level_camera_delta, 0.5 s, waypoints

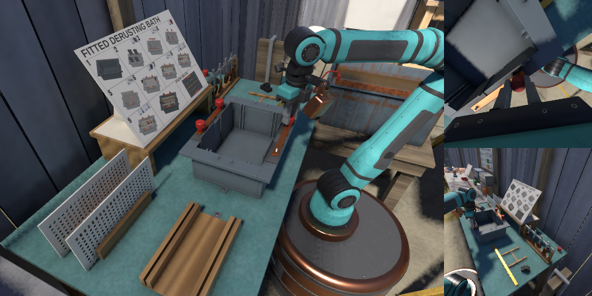R 213 485 714, 0 100 0, 76 0 65, 26. Base. Camera 639, 0 65 76, 100 0 0

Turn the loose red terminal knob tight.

R500500501500642500474
